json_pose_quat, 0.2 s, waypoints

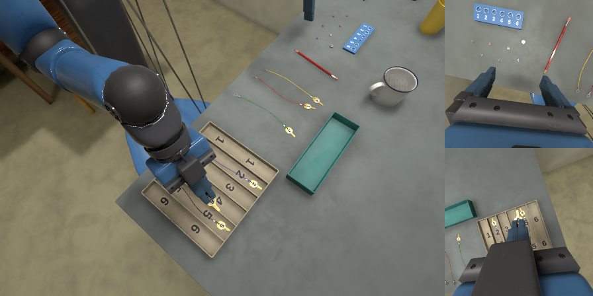R 497 -245 176, 48 -10 -87, -21 -98 -1, 3. L 406 418 120, 22 11 -97, -4 -99 -12, 94. Camera 598 -304 625, -26 31 -91, 80 59 -3
{"right": {"position": [0.497, -0.245, 0.176], "rotation": [0.024, 0.961, -0.105, 0.253], "gripper": 0.003}, "left": {"position": [0.406, 0.418, 0.120], "rotation": [0.056, -0.992, 0.027, -0.109], "gripper": 0.094}}

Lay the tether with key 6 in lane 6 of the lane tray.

{"right": {"position": [0.498, -0.279, 0.177], "rotation": [0.027, 0.962, -0.100, 0.251], "gripper": 0.000}}
